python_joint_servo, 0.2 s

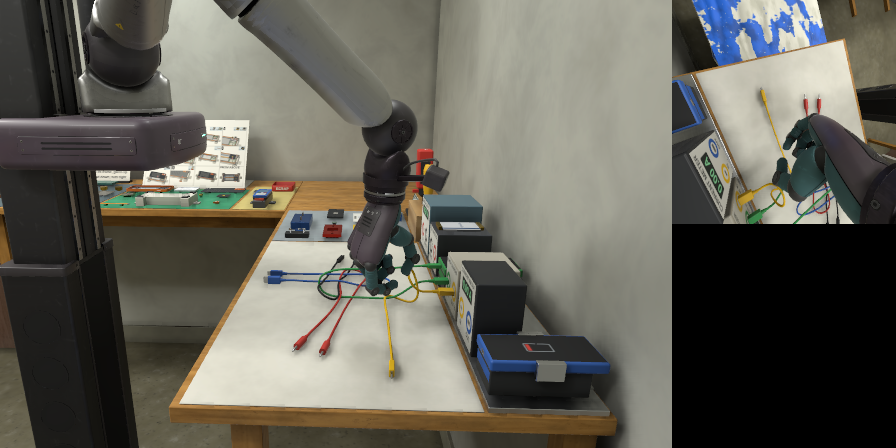R joints 54 71 49 96 115 -50 -9, 517 -127 96, 47 38 -80, -69 -40 -60, 5, tips 18 32 107, 18 61 108, 7 43 74, -10 40 66, -21 39 60. Torso joints 851. Base. Camera 439 -809 377, -3 96 -27, 100 3 0
arm.servo_j([0.950, 1.238, 0.857, 1.680, 2.014, -0.869, -0.163])
arm.gripper.move(0.005)
arm.move_thumb(0.018, 0.032, 0.107)
arm.move_index(0.018, 0.061, 0.108)
arm.move_middle(0.007, 0.043, 0.074)
arm.move_ring(-0.010, 0.040, 0.066)
arm.move_little(-0.021, 0.039, 0.060)
torso.move(0.851)
base.move(0.000, 0.000, 0.000)

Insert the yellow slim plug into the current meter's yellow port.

arm.servo_j([0.825, 1.239, 0.783, 1.557, 2.096, -1.062, 0.022])
arm.move_index(0.018, 0.062, 0.108)
arm.move_ring(-0.010, 0.040, 0.065)
arm.move_little(-0.021, 0.039, 0.059)
